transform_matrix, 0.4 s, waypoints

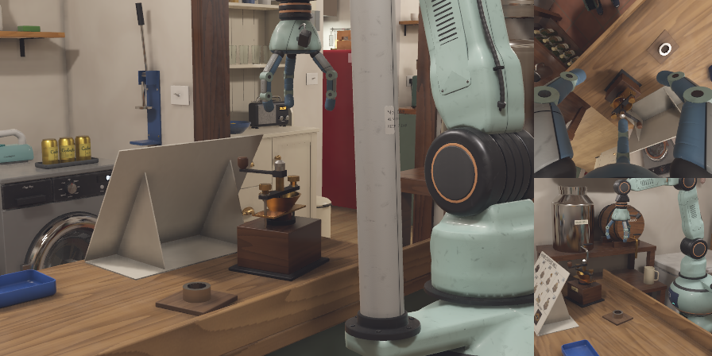R 430 47 368, 0 0 -100, 75 66 0, 108, tips 0 -65 146, 52 30 147, -52 30 147. Base. Camera -760 713 457, 88 -45 -17, -45 -89 -1
matrix: -0.661 0.750 -0.004 0.430 0.750 0.661 0.000 0.047 0.003 -0.003 -1.000 0.368; gripper: 0.108; thumb: 0.000 -0.065 0.146; index: 0.052 0.030 0.147; middle: -0.052 0.030 0.147
base: 0.000 0.000 0.000

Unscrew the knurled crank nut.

matrix: 0.052 0.999 0.004 0.516 0.999 -0.052 -0.006 0.015 -0.006 0.004 -1.000 0.333; gripper: 0.075; thumb: 0.000 -0.051 0.146; index: 0.035 0.021 0.147; middle: -0.035 0.021 0.147
